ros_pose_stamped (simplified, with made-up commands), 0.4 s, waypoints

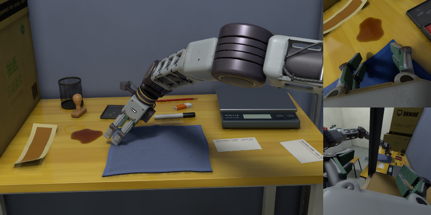R 515 19 365, -24 96 -17, 96 21 -17, 112. L 537 876 28, 21 57 -79, 94 -34 1, 76. Camera -629 745 580, 92 0 -38, -1 -100 -3
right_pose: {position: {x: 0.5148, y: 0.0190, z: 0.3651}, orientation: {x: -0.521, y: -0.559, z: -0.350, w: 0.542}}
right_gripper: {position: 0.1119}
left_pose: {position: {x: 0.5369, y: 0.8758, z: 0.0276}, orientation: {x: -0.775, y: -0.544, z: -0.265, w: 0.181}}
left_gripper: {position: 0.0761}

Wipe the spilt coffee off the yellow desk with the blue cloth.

right_pose: {position: {x: 0.5156, y: 0.0190, z: 0.3648}, orientation: {x: -0.521, y: -0.559, z: -0.351, w: 0.541}}
left_pose: {position: {x: 0.5346, y: 0.8894, z: 0.0205}, orientation: {x: -0.770, y: -0.542, z: -0.279, w: 0.189}}
left_gripper: {position: 0.0750}
